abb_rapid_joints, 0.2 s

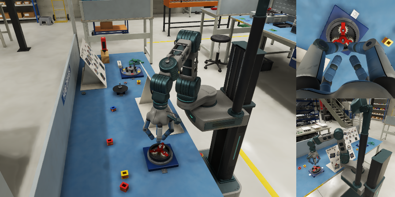R joints -27 -22 6 110 0 61 62, 438 337 994, 3 4 -100, 97 -23 2, 28, tips 0 -20 158, 20 0 157, 0 27 158, -27 0 158. Torso joints 579. Base. Camera 637 1058 1656, -18 -83 -53, -98 21 0
MoveAbsJ [-26.8,-22.0,5.9,110.1,0.2,61.3,61.9], vmax, fine, tool0;
g_MoveTo 27.5;
Set_thumb [0.0,-19.7,157.6];
Set_index [20.2,0.0,157.4];
Set_middle [0.0,26.8,157.6];
Set_ring [-26.8,0.0,157.7];
Set_torso [578.9];
Set_base [0.0,0.0,0.0];

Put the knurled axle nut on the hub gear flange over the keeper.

MoveAbsJ [-23.9,-22.1,-2.0,110.6,2.5,61.9,57.6], vmax, fine, tool0;
g_MoveTo 16.3;
Set_thumb [0.0,-15.9,156.6];
Set_index [14.9,0.0,155.9];
Set_middle [0.0,19.8,156.1];
Set_ring [-19.8,0.0,156.1];
